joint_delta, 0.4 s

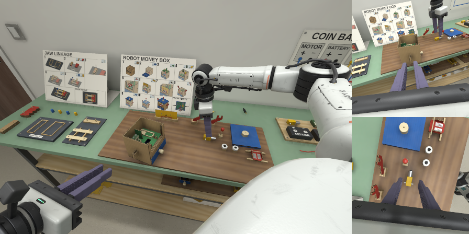R joints 82 68 -94 88 -97 90 158, 428 -472 73, -16 -14 -98, -68 73 1, 48. L joints 53 44 -75 124 -139 35 24, 447 -41 160, 43 -78 -46, -88 -48 0, 20. Torso joints 380. Base. Head -39 40. Camera 136 -53 559, 60 -48 -64, -63 -78 0

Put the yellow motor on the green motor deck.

R494496499485499495509500 B500500500
